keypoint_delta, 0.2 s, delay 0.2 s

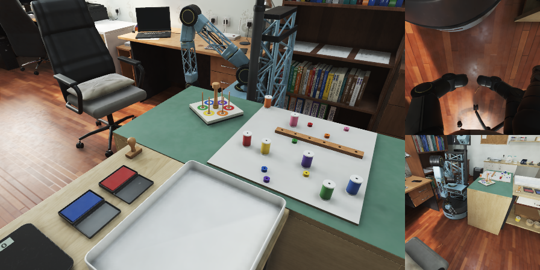R -82 1021 1739, 0 100 0, -59 0 -81, 17, tips 0 -21 157, 30 125 157, 0 19 160, -30 125 156. Base. Camera 1390, -1 56 83, 100 2 0

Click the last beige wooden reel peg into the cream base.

R442538532515500488484500512t500500500i500500500m500500500r500499500 B500500500
